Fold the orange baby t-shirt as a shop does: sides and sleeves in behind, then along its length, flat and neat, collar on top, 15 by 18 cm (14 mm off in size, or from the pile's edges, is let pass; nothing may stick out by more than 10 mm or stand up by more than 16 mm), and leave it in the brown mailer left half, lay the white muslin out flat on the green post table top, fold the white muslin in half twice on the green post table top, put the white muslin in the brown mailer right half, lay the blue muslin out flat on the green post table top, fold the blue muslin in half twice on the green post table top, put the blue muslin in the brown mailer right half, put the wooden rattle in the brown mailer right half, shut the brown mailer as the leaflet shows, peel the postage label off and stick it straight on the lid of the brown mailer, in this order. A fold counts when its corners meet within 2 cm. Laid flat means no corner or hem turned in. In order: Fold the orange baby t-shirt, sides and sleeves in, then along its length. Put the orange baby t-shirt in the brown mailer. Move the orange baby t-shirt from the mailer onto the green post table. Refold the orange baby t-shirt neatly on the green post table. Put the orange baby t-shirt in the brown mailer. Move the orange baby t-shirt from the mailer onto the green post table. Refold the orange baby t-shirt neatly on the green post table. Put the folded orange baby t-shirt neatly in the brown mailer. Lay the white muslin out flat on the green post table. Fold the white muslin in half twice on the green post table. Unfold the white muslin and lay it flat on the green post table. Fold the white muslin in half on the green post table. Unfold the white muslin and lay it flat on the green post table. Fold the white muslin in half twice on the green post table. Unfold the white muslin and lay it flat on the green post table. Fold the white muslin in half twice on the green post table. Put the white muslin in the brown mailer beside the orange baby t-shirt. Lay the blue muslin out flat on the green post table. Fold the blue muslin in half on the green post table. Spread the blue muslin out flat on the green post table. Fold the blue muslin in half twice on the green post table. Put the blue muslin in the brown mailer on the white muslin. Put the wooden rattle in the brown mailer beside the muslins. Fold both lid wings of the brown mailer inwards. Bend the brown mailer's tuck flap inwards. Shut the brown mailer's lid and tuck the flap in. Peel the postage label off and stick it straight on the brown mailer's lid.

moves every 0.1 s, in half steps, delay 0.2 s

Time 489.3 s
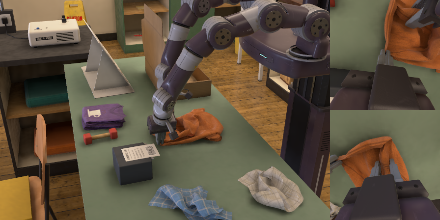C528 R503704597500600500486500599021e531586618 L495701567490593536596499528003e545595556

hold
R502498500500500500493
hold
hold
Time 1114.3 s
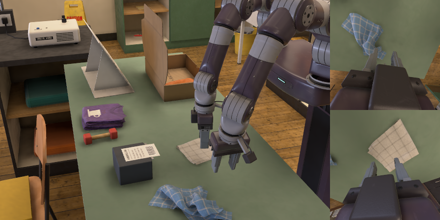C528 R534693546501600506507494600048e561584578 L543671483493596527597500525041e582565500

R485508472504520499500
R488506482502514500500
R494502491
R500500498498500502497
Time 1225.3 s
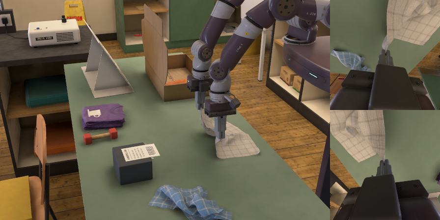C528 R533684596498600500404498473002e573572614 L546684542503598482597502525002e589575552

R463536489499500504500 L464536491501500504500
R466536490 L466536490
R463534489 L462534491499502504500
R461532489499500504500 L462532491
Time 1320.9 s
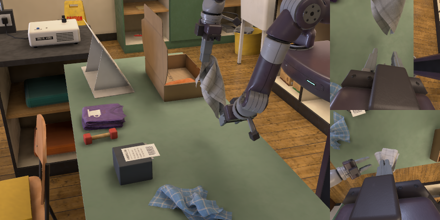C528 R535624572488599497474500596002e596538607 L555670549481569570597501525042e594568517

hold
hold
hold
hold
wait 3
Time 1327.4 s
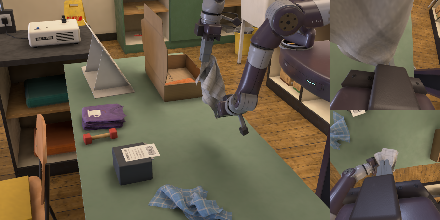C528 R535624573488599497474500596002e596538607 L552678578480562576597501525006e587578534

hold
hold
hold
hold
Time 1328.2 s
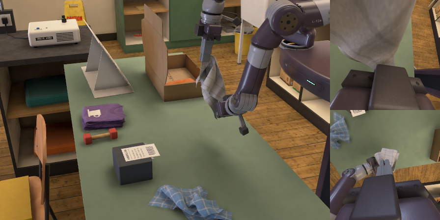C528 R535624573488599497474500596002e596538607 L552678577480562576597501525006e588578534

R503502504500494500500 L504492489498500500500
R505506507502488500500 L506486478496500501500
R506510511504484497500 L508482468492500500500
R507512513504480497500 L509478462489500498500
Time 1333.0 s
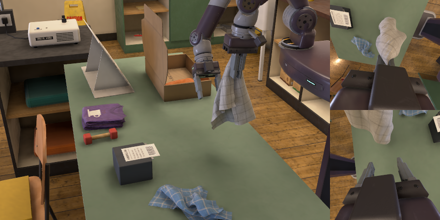C528 R544666585514577437403496474067e574564624 L557626541491600498596510525006e621532538

hold
hold
hold
hold
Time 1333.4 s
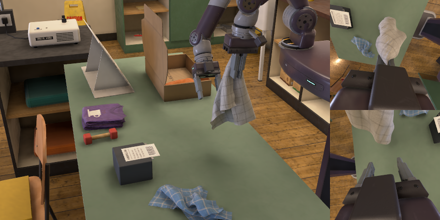C528 R544666585514577437404496473067e574564624 L557626540491600498596510525006e621532538

hold
hold
hold
hold
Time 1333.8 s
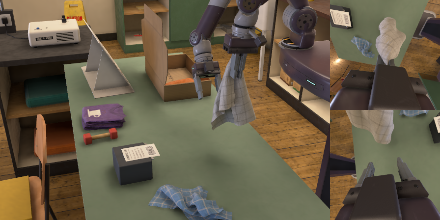C528 R544666585514577437404496473067e574564624 L557626540491600498596510525006e621532538

hold
hold
hold
hold
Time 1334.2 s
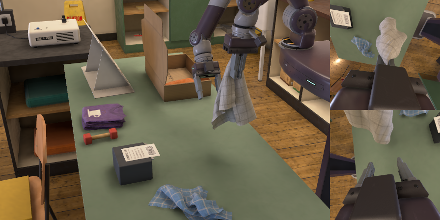C528 R544666585514577437404496473067e574564624 L557626540491600498596510525006e621532538

hold
hold
L502498500
hold
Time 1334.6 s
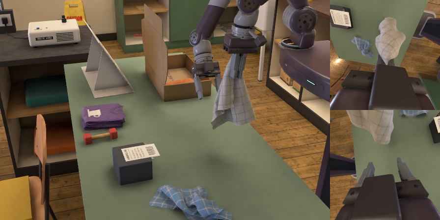C528 R544666585514577437404496473067e574564624 L557626540491600498596510525006e621532538

hold
hold
hold
hold
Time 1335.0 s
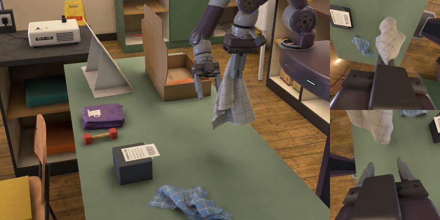C528 R544666585514577437404496473067e574564624 L557625540491600498596510525006e621532538

hold
hold
hold
hold
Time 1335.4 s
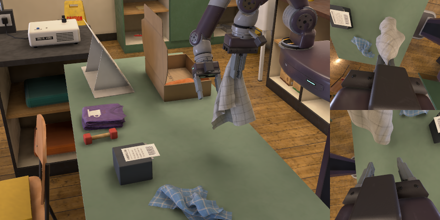C528 R544666585514577437404496473067e574564624 L557625540491600498596510525006e621532538

hold
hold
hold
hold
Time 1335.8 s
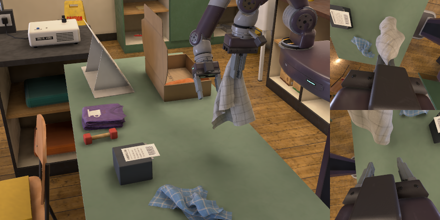C528 R544666585514577437404496473067e574564624 L557625540491600498596510525006e621532538

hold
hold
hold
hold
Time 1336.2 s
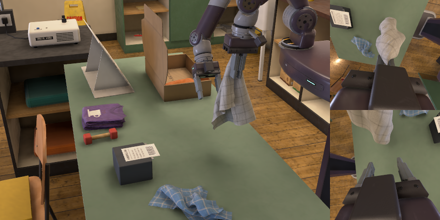C528 R544666585514577437404496473067e574564624 L557625540491600498596510525006e621532538

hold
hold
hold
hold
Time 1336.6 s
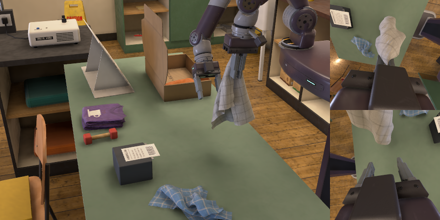C528 R544666585514577437404496473067e574564624 L557625540491600498596510525006e621532538

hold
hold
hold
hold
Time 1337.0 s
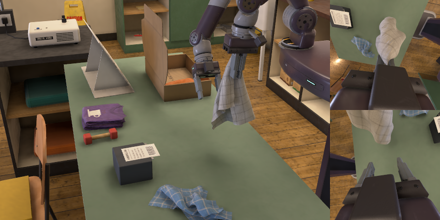C528 R544666585514577437404496473067e574564624 L557625540491600498596510525006e621532538

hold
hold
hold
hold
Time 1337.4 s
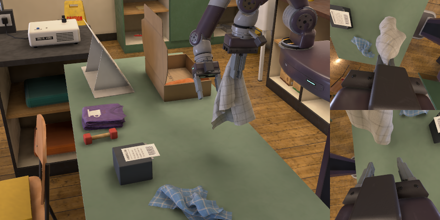C528 R544666585514577437404496473067e574564624 L557625540491600498596510525006e621532538

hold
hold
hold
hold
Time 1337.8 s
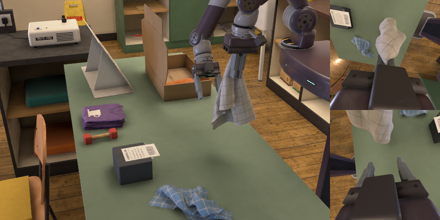C528 R544666585514577437404496473067e574564624 L557625540491600498596510525006e621532538

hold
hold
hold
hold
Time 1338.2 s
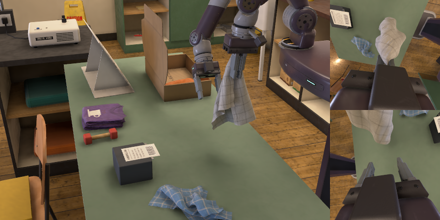C528 R544666585514577437404496473067e574564624 L557625540491600498596510525006e621532538

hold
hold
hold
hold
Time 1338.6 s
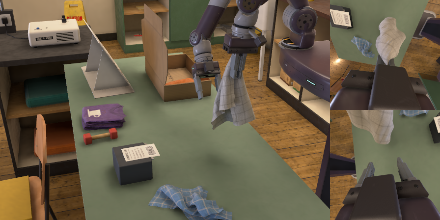C528 R544666585514577437404496473067e574564624 L557625540491600498596510525006e621532538

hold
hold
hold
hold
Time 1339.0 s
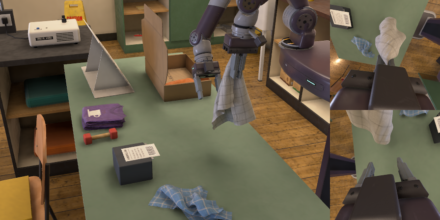C528 R544666585514577437404496473067e574564624 L557625540491600498596510525006e621532538

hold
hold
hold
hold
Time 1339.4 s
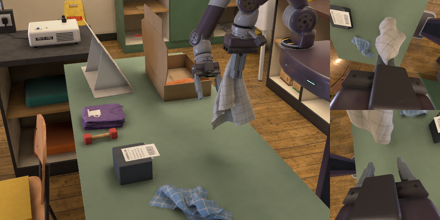C528 R544666585514577437404496473067e574564624 L557626540491600498596510525006e621532538

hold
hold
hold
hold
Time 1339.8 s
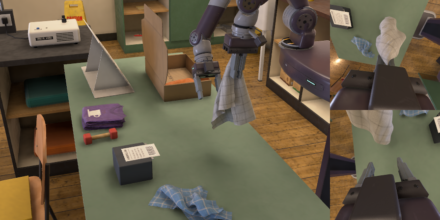C528 R544666585514577437404496473067e574564624 L557625540491600498596510525006e621532538

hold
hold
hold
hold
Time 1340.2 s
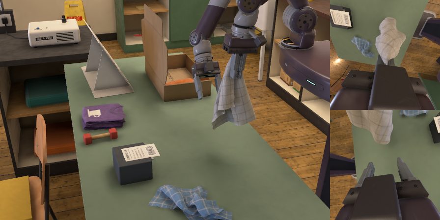C528 R544666585514577437404496473067e574564624 L557625540491600498596510525006e621532538

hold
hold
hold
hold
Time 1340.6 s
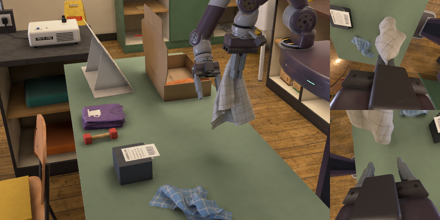C528 R544666585514577437404496473067e574564624 L557625540491600498596510525006e621532538

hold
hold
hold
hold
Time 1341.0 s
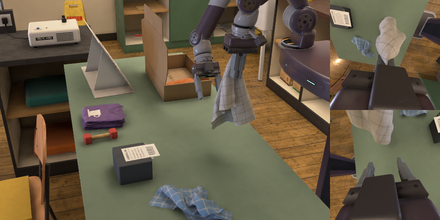C528 R544666585514577437404496473067e574564624 L557625540491600498596510525006e621532538

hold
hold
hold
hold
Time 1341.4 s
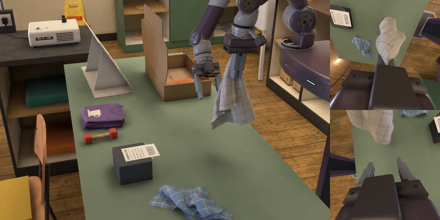C528 R544666585514577437404496473067e574564624 L557625540491600498596510525006e621532538

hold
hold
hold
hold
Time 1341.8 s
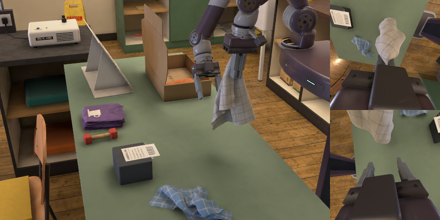C528 R544666585514577437404496473067e574564624 L557625540491600498596510525006e621532538

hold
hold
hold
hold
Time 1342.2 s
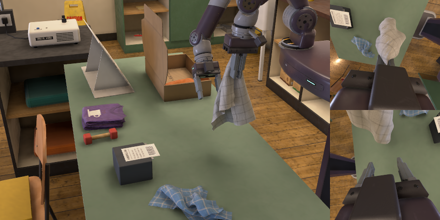C528 R544666585514577437404496473067e574564624 L557625541491600498596510525006e621532538

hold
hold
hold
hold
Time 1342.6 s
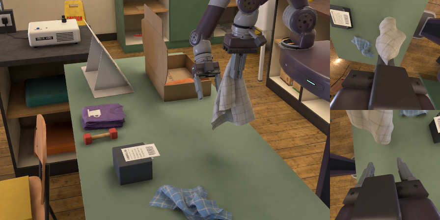C528 R544666585514577437404496473067e574564624 L557625540491600498596510525006e621532538

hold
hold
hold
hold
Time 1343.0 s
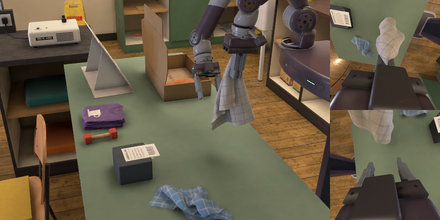C528 R544666585514577437404496473067e574564624 L557625540491600498596510525006e621532538

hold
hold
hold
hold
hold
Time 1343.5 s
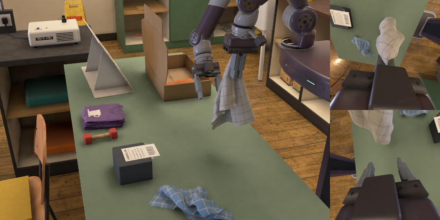C528 R544666585514577437404496473067e574564624 L557625540491600498596510525006e621532538

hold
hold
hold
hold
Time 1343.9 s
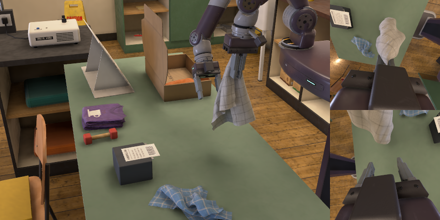C528 R544666585514577437404496473067e574564624 L557625540491600498596510525006e621532538

L496498501498506500500
R504500499500500500497 L490498500498512500500
R504500499498500500500 L484498499498516500500
R506500499 L477498498498520500500
R506502499498500498500 L471498499498524500500
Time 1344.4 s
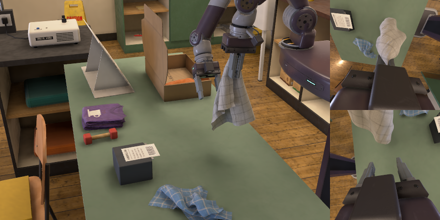C528 R544666585514576437404496473064e574564624 L555625541491600497598510517006e619533538

R506502499 L467498498496526501500
R506500501 L465496498496526503500
R506500501500500500496 L465496498496526503500
R506502499498500498500 L467496498496528503500
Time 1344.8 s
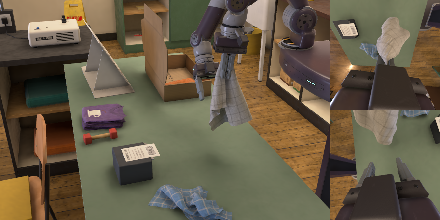C528 R545667585515576436404496473064e573564624 L547625540490599497599510498006e613536538

R506502499 L467496500498528502500
R506502499 L467496500498526500500
R506500499498500500497 L471498499496526501500
R506500499498500498500 L478498500496528503500
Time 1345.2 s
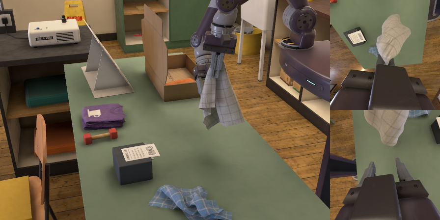C528 R546667585515575435404497474060e573565624 L539624540489599497597510477006e608539539

R508502499 L482498501498528502500
L486496501498526502500
R506500499498500498497 L492498501496526501500
R506502499 L496498503496528501500
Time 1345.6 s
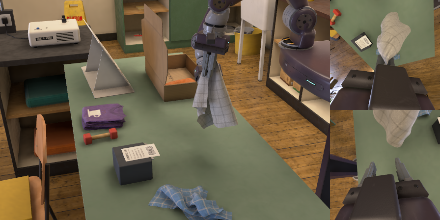C528 R547668585516574435404497474057e573566625 L534624540488599497590510457006e605541539

R506502499 L499498504496528503500
R506500497498500500500 L501498504494526503500
R506500497498500498497 L502498502494526501500
R506502497 L502498502496526501500
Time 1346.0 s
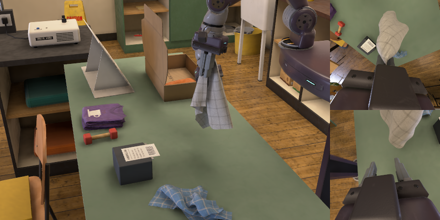C528 R548669584517573433404498474054e573567625 L533624541486599496578509439006e605541539

R506502497498500500500 L502498502496526503500
R506502497498500500500 L502498502494526503500
R506500497498500498497 L503498504494528501500
R506502497 L503498504494528501500
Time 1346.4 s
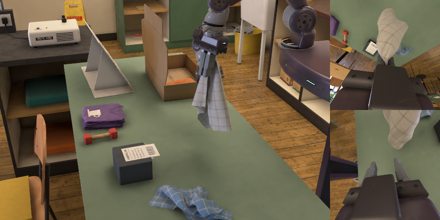C528 R548669584517572432404498474051e572568625 L533624542483598495564507424006e606541540

R506502497 L502498502494526501500
R506502497498500498500 L502498502496526501500
R506500497498500498497 L502498502496526503500
R506500497 L502500502496524503500
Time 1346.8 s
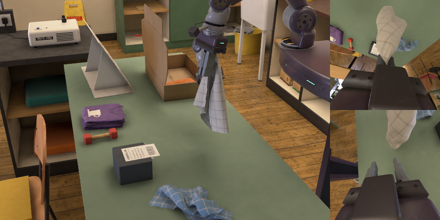C528 R549670583518570431404499474048e572569625 L533624543482598494547503412006e606540540

R506500497 L502498502496522501500
L502498502496518501500
R504500499498500500500 L502498502498512502500
L502498500498506502500
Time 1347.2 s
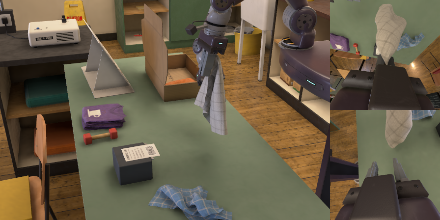C528 R550670583518570431404499474045e572569625 L533624543480598494531501405006e607540540

L502498500500502500500
hold
L502498500500500500500
hold
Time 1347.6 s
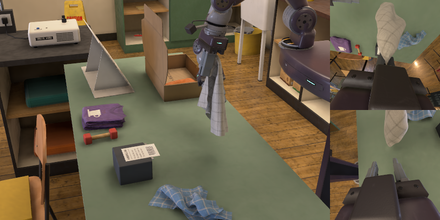C528 R550671583518570430404499474045e571570625 L533624543479598495528501404006e607540540

hold
hold
hold
hold
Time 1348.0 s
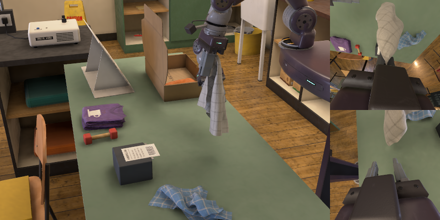C528 R550671583518570430404499474045e572570625 L533624543479598494529501404006e607540541

hold
hold
hold
hold
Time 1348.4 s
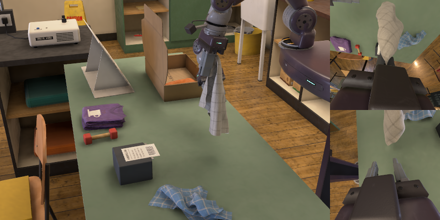C528 R550671583518570430404499474045e572570625 L532624543479598494529501404006e607540540

hold
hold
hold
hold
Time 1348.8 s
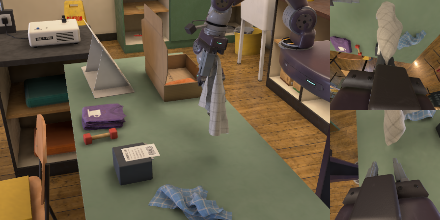C528 R550671583518570430404499474045e572570625 L533624543479598494529501404006e607540540

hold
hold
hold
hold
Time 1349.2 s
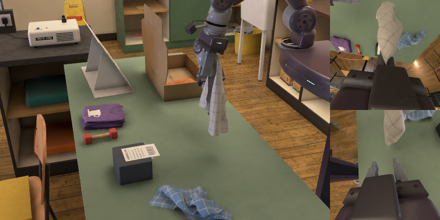C528 R550671583518570430404499474045e572570625 L532624543479598494529501404006e607540540

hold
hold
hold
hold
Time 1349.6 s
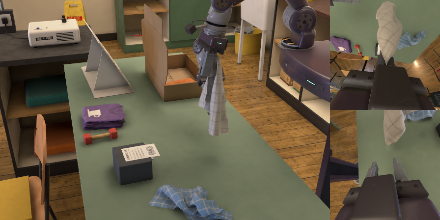C528 R550671583518570430404499474045e572570625 L532624543479598494529501404006e607540540

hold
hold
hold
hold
